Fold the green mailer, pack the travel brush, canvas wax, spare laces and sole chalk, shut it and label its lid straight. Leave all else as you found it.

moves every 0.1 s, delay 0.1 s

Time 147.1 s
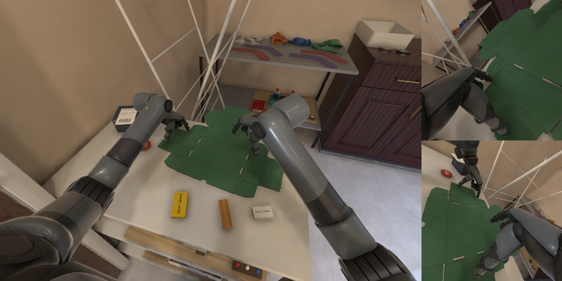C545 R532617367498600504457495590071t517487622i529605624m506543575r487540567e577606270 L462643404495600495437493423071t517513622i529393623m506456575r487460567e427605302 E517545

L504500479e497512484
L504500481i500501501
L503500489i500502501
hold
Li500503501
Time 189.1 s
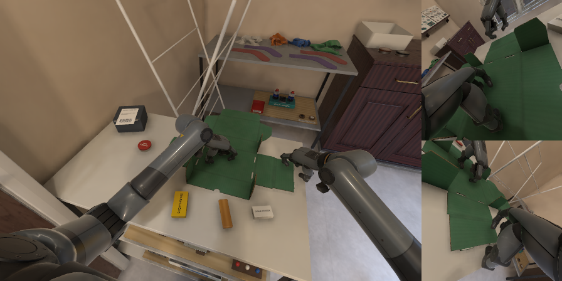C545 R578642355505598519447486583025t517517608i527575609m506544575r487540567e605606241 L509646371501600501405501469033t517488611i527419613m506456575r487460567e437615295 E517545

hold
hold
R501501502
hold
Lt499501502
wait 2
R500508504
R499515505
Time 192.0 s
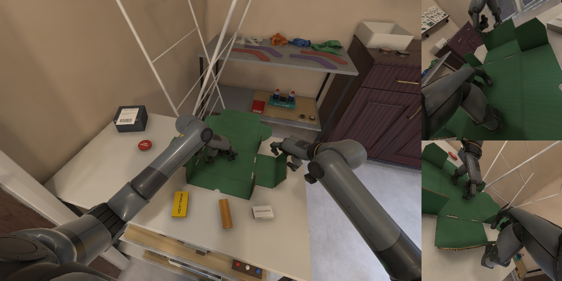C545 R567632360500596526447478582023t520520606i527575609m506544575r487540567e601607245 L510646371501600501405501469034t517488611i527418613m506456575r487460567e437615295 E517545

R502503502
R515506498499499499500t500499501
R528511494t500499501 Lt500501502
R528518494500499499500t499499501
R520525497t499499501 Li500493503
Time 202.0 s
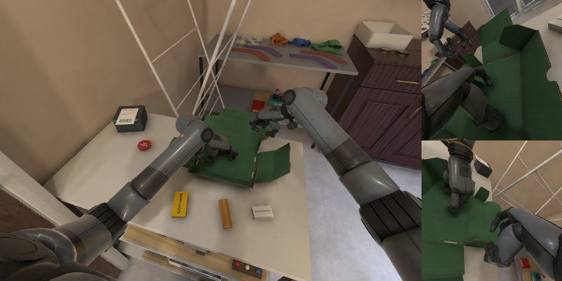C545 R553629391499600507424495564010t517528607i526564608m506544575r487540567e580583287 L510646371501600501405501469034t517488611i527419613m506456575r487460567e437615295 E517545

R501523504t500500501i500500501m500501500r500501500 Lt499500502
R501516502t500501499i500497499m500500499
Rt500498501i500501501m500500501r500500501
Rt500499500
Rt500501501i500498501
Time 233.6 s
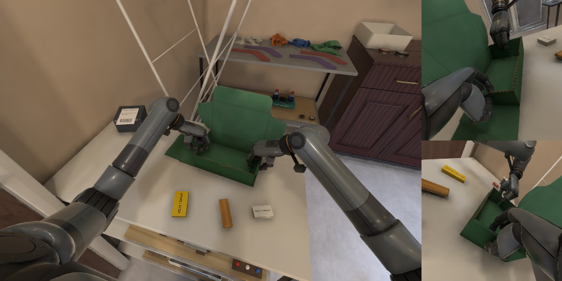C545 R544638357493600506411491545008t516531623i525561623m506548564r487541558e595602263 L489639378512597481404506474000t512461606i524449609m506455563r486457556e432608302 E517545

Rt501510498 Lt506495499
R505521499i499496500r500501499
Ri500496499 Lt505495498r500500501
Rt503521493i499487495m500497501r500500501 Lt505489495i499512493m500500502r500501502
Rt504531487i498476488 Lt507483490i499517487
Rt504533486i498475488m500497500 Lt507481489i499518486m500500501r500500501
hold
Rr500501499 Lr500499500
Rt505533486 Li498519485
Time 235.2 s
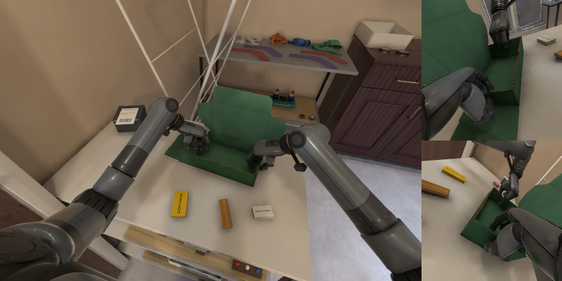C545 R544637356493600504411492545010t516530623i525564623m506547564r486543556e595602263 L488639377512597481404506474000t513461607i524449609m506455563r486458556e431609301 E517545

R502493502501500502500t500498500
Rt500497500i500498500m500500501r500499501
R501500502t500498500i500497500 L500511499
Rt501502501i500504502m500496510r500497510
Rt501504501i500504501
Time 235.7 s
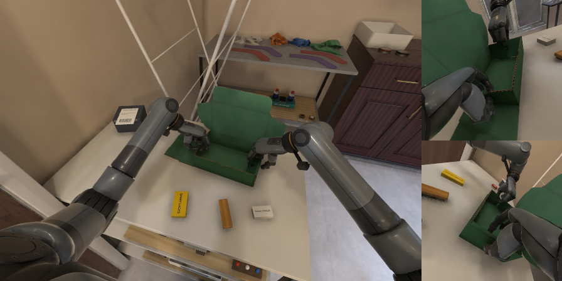C545 R544634356491599505411490545013t516527623i525566624m506546567r487541559e596602263 L488639377512597481404506474000t513461607i524449609m506455563r486458556e431609301 E517545

hold
Rt500505500
Rt500505500
Rt500501500
Rt501513496i499487497m500500499r500500499
Rt503525490i498474491m500500497r500500497
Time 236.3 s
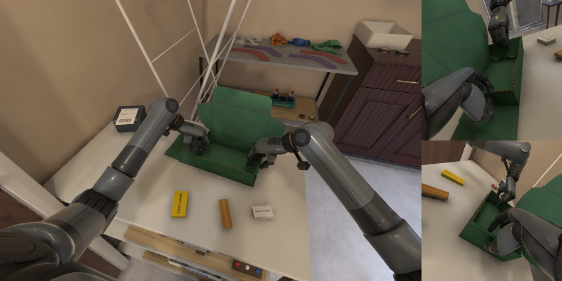C545 R544634356491599505411490545009t517532624i526571625m506543575r487540566e596602263 L488639377512597481404506474000t513461607i524449609m506455563r486458556e431609301 E517545

Rt504533484i497467486
Ri498474488m500500497r500500497
Rt505531485i498473488m500500497r500500497
Rm500500497
Rm500500497r500500497
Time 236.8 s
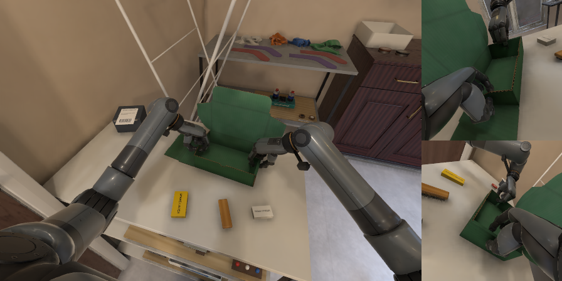C545 R544635356491599505412490546000t516537622i525563624m506543570r487540562e596602263 L488639377512597481404506474000t513461607i524449609m506455563r486458556e431609301 E517545

Rm500500497r500500497
hold
Rt504524490i498480491m500500498
R498501503499499499500t501508498i499493498m500500501r500500501
R497502503497499496500t500499500i500501500
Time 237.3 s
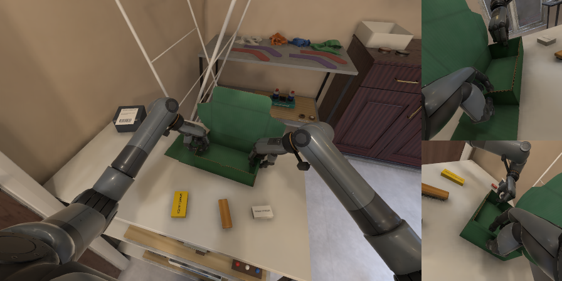C545 R544635356491599505412490546001t516536623i525563624m506544566r487540559e596601263 L488639377512597481404506474000t513461606i524449609m506455563r486458556e431609301 E517545

R496502503495499491500t500499500
R496502503493500487500t500499499i500502500
R497502503492500485500t500500499i500502500
R498502503493500485500 L500511499
R499502503495500490500i500501500
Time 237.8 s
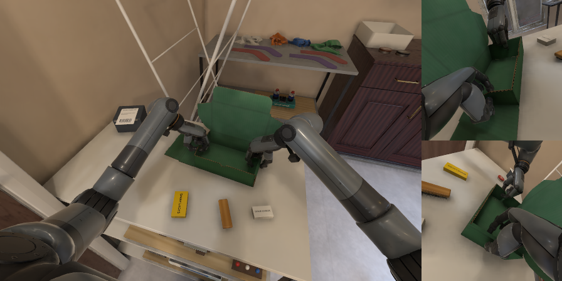C545 R543635356511599494412513545007t515531623i525566624m506544568r487540560e593595272 L488639377512597481404506474000t513461606i524449609m506455563r486458556e431609301 E517545

hold
hold
Rt502504499i500498500m500500507r500500507
Rt503516495i499485496m500500505r500500505
Rt504528489i498474490m500501500r500501501
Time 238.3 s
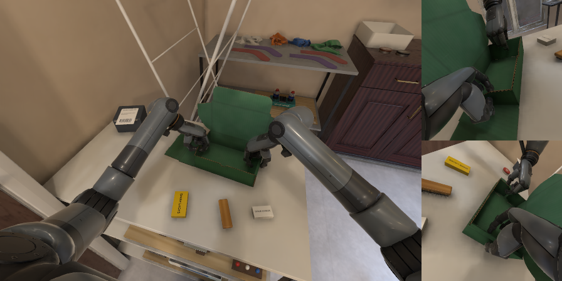C545 R543635357517598491413519545007t516532623i525567624m506543571r487540563e592595273 L488639377512597481404506474000t513461606i524449609m506455563r486458556e431609301 E517545

Rt504531486i497471487m500500497r500500497
R500501501500500501500t505531486m500500497r500500497
R501501501502500504500m500500497r500500497
R501501501504500507500m500500497
R501501501504499508500m500500497r500500497
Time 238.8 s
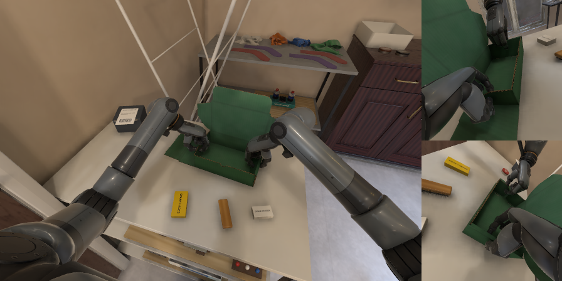C545 R544635356513599493412514546002t516535622i525562623m506544568r487540561e594596270 L488639377512597481404506474000t513461606i524449609m506455563r486458556e431609301 E517545

R501500502504499508500 L500511499
R500500502504499509500t505528487m500500497r500501498
R500501502504499509500
R499501502504499509500 L499511499
R499501502504500509500t504525488i498480490m500501499r500501499
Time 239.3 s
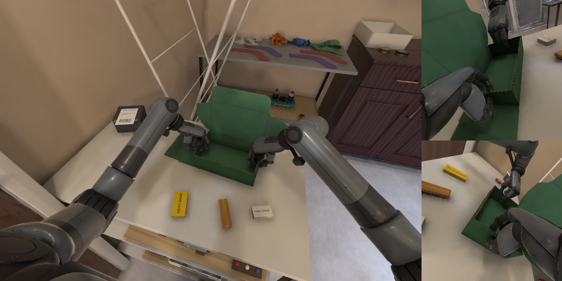C545 R544635356498600502411497546000t516539621i525558622m506544564r487541558e595600264 L488639377512597481404506474000t513461606i524449609m506455563r486458556e431609301 E517545

R499501502502500506500
hold
hold
R498503503500499501500t504521491i499481491r500501499 Lt507483491i499517487m500499500
R499506503501499501500t503516494i499486494 Lt507486493i499515490
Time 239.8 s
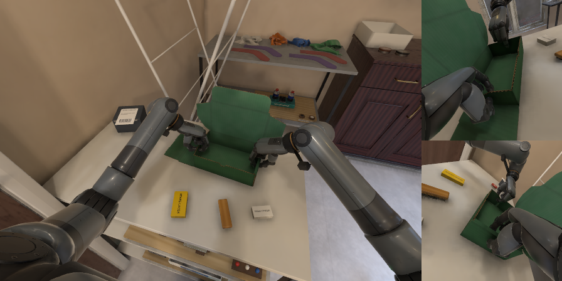C545 R544635356491599504412490546000t516540621i525558622m506545564r487542557e596602262 L488639377512597480404506474000t513461606i524449609m506455563r486458556e431609301 E517545

R500508502501499501500t502512496i499490496 Lt506488494i499513491
R500509502t502510497i500492497 Lt506490495i499512492
R500512502499500501500t501507498i499493498 Lt505491496i499510493
R500514502t501506498i500494498 L500511499t505492497i499510494
R500514502t501506498i500496498 Lt505493497i499509495
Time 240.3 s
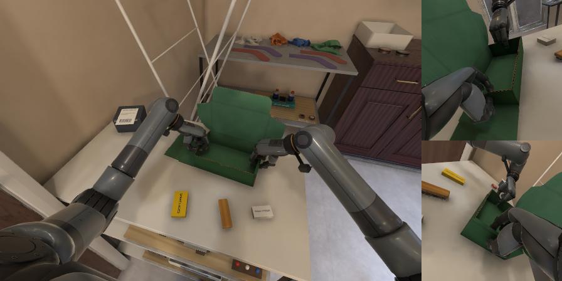C545 R545636356489599506412488545000t516538621i525559623m506545563r486543556e596602262 L488639377511597480404506474000t513461606i524449609m506455563r486458556e431609301 E517545

R501517501t501506499i500497499 L501511499
R501519501t502506499
R501521501 Lt505494498i499508495
R502521501498500500500i500498499
Rt502507498
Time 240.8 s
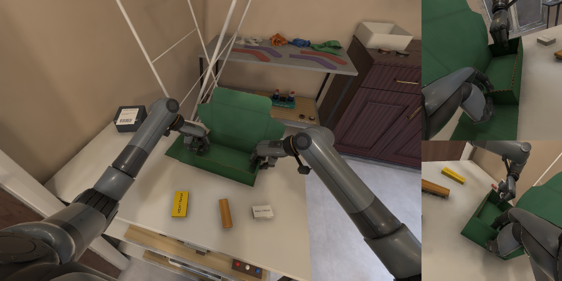C544 R545637357489599508412487545000t516536622i525558622m506546561r486543556e596603262 L488640378511597480404506474000t513461606i524449609m506454563r486458556e432609302 E517545

R502520500i500499500
L500510501
R502518500t501505499i500499500m500500502 L500509501t504496499i500506497
R502510500t500502500m500500501 L500505501t501499500i500502499r500499500
R502501500t500499500i500500499 L500500501t500501500i500499500r500500499
R501499501t500498500i500501500 L501499501t500501500r500501500
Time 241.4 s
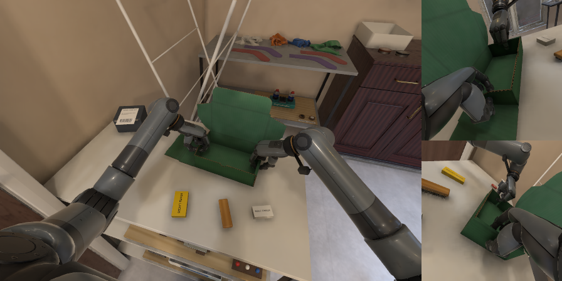C545 R545637356489599507412487545000t516536623i525559623m506546561r486543556e596603261 L488639377511597480404505474000t513461607i524449609m506454563r486457556e432608301 E517545

R501498501t500498500i500502500 L501499500t500502500i500498500r500501500
R501495499t500497500i500502500 L500498499t500503500i500497500
R500491499t500497500i500502500m500500501r500499501 L500495499i500498500r500499500
R500477500t501489500i501509501m500499504r500498504 L500478500t501507500i501491500m500501503r500500503
R499464501500501500500t501484501i502516502m500498507r500498506 L499461502t502502501i500496500m500500506r500501506
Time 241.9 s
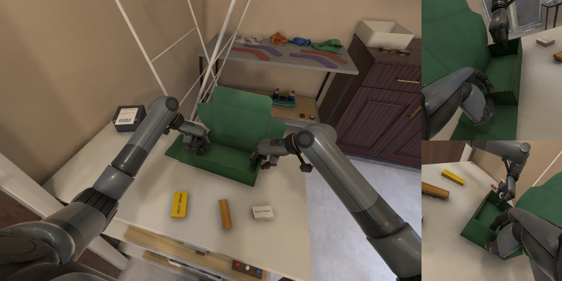C545 R545633355489599505412488545005t516532623i525562623m506546562r486543557e597601261 L488637376511597478404505474000t513465607i525445609m506454563r486458555e431607301 E517545

R491465504499506498500t501485501m500500507r500498506 L494455506503500500500t503507501i501492500m500500506r500501507
R482475508498511497500i501508501m500500506r500499506 L487460511507499501500t503511501i501490500m500500506r500501505
R476488511497514497500m500500506 L475477520512498501500t502515501i501485500m500501505r500501505
R473498512497516497500r500500503 L465496528516497500500t501511501m500501504r500501504
R473504512497516497500m500499503 L462507531517496500500t500505500m500501503
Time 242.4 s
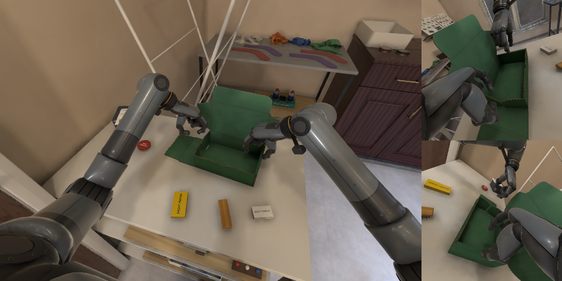C545 R537620360494600503421493560028t517516624i526577625m506544573r487540565e593598268 L480619384510599492404508473020t517480608i526429609m506456572r487460564e426603304 E517545

R474507512497516497500r500500501 L464512530517497501500t500501499
R477516511498515497500m500500501 L470524524513498501500r500500501
R482528509499513497500 L477537517508498500500m500500501
R489538505500507498500 L483546511504499500500
R496542502500502499500i500501500 L488546506
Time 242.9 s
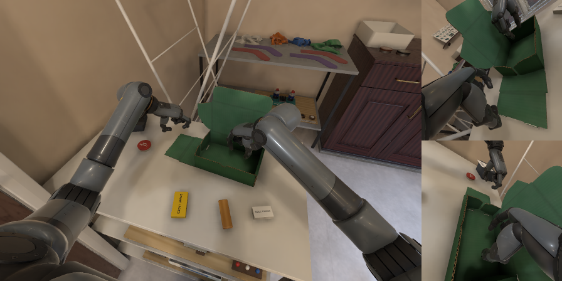C545 R525629365500600500439500579029t517515624i526577625m506544575r487540566e584601271 L464632397509598515405514471024t517482607i527425609m506456575r487460567e423605300 E517545

R500538500 L494529502
R501528499
R501521499
R500517499
R501515499
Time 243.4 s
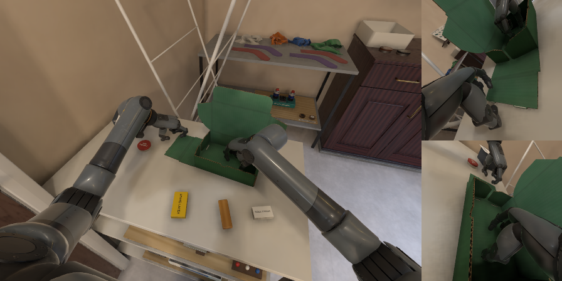C545 R525644366500600500440500580030t517514623i526577624m506544575r487540566e582604270 L461641399509598516405514471024t517482607i527425609m506456575r487460567e423606300 E517545

R501515499
Ri500500501 L500503502
R501515499i500501501
hold
Rt501503501
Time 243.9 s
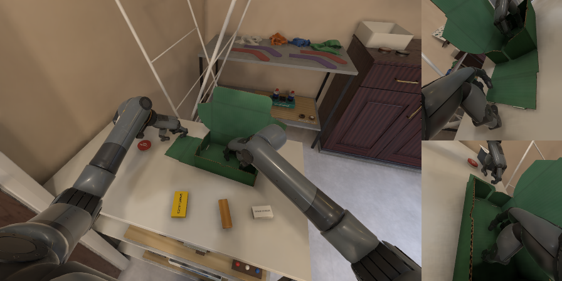C545 R525644366500600500440500580030t516514623i526576625m506544575r487540566e582604270 L461641399509598516405513471024t517482607i527425609m506456575r487460567e423606300 E517545

R501516498499500500500i500502501 L500501503
Rt502503501i500503501
R501516499 L500501503
Rt502503500
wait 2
Rt502504500i500504500 L501508502
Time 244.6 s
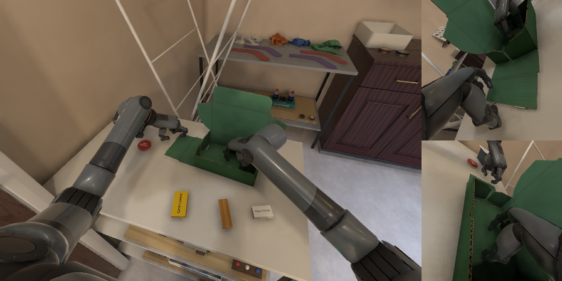C545 R525643366500600500440500580030t516514624i526576625m506544575r487540566e582604271 L461641399509598516405513471024t517482607i527425609m506456575r487460567e423605301 E517545

Ri500505500 L502515501
Rt503504500 L503518501
Rt503504500 L503516501
L506511500
Rt503505500 L509506499
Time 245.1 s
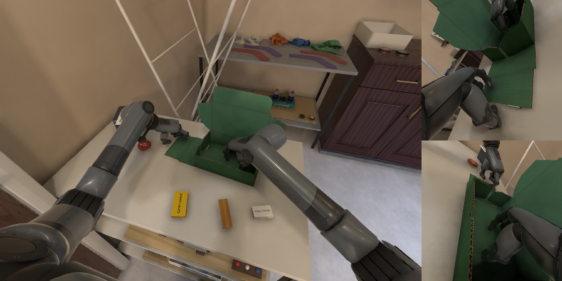C545 R525644366500600500439500580030t516514624i526577625m506544575r487540566e582604271 L462647398509598516405514471024t517482607i527425609m506456575r487460567e424607300 E517545

R501516499i500505501 L510505499
L508503499t501501501
L507500499500500498500t502500501
L506496500500500497500t504499501
L505492500501500495500
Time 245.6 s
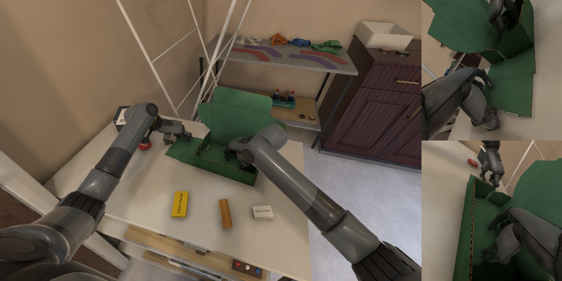C545 R525643366500600500439500580030t516514624i526576625m506544575r487540566e582604270 L465646397509598517405514471026t514484609i527425609m506456575r487460567e425608299 E517545

L505488500501500494500t506498499
L506487499501500494500t506497498
Rt504506500 L508486498501499495500t507496498
Ri501506500 L512486497500499497500t507495497
Ri501507500 L515485496499500498500
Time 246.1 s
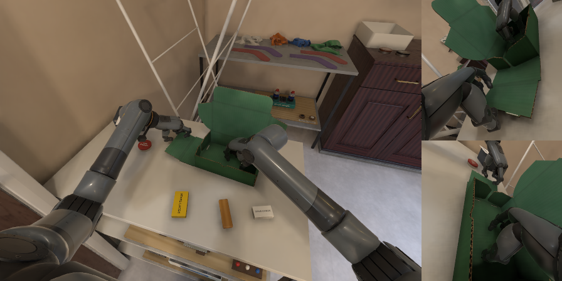C545 R525643366500600500439500580030t516514624i526576625m506544575r487540566e582604270 L466639397517597520407522472027t514485609i527425609m506456575r487460567e424608297 E517545

L518486495498500500500t508495498
Rt504506500 L519489495
L514495497
L506501500499500500500
L501503502t502499500
